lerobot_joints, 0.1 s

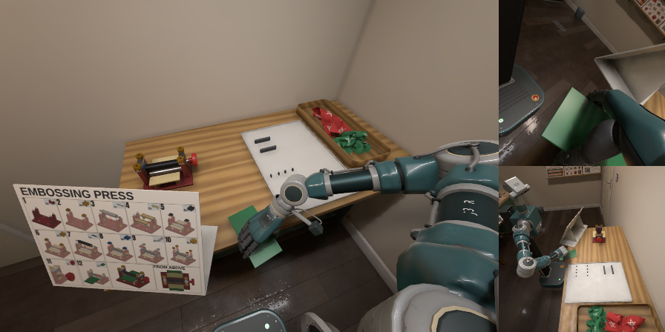R joints 83 66 -117 123 103 -41 -64, 320 -131 800, 1 -2 -100, -26 96 -2, 95, tips 21 5 127, 21 118 118, 4 113 123, -13 114 118, -28 107 100. Torso joints 673. Base. Head -17 47. Camera 128 -27 1393, 65 -19 -74, -29 -96 0
{"j1.pos": 82.8, "j2.pos": 65.6, "j3.pos": -117.2, "j4.pos": 123.0, "j5.pos": 103.0, "j6.pos": -41.4, "j7.pos": -64.4, "grip.pos": 99, "thumb_x.pos": 20.5, "thumb_y.pos": 5.1, "thumb_z.pos": 126.8, "index_x.pos": 21.4, "index_y.pos": 117.7, "index_z.pos": 118.5, "middle_x.pos": 3.7, "middle_y.pos": 112.8, "middle_z.pos": 123.1, "ring_x.pos": -12.7, "ring_y.pos": 114.1, "ring_z.pos": 118.4, "little_x.pos": -28.0, "little_y.pos": 107.2, "little_z.pos": 99.9, "t1.pos": 672.9, "forward.pos": 0.0, "left.pos": 0.0, "turn_left.pos": 0.0, "pan.pos": -16.9, "tilt.pos": 47.5}

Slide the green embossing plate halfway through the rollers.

{"j1.pos": 82.6, "j2.pos": 65.6, "j3.pos": -117.1, "j4.pos": 122.9, "j5.pos": 103.3, "j6.pos": -41.3, "j7.pos": -64.8, "grip.pos": 84, "thumb_x.pos": 20.3, "thumb_y.pos": 25.0, "thumb_z.pos": 126.8, "index_x.pos": 21.4, "index_y.pos": 108.2, "index_z.pos": 122.7, "middle_x.pos": 3.9, "middle_y.pos": 109.0, "middle_z.pos": 123.7, "ring_x.pos": -12.5, "ring_y.pos": 110.7, "ring_z.pos": 119.7, "little_x.pos": -27.9, "little_y.pos": 107.3, "little_z.pos": 99.8, "t1.pos": 672.9, "forward.pos": -0.1, "left.pos": 0.1, "turn_left.pos": 0.0, "pan.pos": -17.0, "tilt.pos": 47.5}
